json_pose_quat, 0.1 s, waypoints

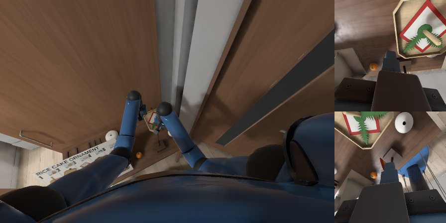R 425 -38 240, 6 5 -100, -38 -92 -7, 0. L 535 96 194, -6 -2 -100, -5 -100 2, 0. Base. Camera 97 -13 956, 52 -8 -85, -16 -99 0
{"right": {"position": [0.425, -0.038, 0.240], "rotation": [0.032, -0.980, 0.196, -0.025], "gripper": 0.000}, "left": {"position": [0.535, 0.096, 0.194], "rotation": [0.009, 0.999, -0.023, -0.028], "gripper": 0.000}, "base": [0.000, 0.000, 0.000]}

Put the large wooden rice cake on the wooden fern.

{"right": {"position": [0.426, -0.037, 0.239], "rotation": [0.029, -0.980, 0.196, -0.025]}, "left": {"position": [0.536, 0.097, 0.193], "rotation": [0.011, 0.999, -0.019, -0.030]}, "base": [0.029, 0.052, 0.141]}
